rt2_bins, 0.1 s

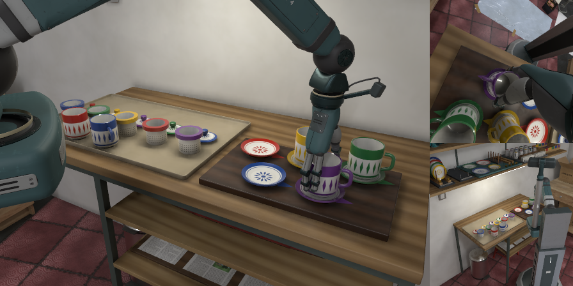R 686 -60 98, 57 16 -81, -78 -21 -59, 84, tips 12 31 127, 24 127 113, 4 131 119. Base. Camera 162 -597 484, 37 82 -44, 91 -41 0

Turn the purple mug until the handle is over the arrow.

0 128 128 128 128 128 128 66 128 121 129 128 130 126 128 130 127 128 128 128
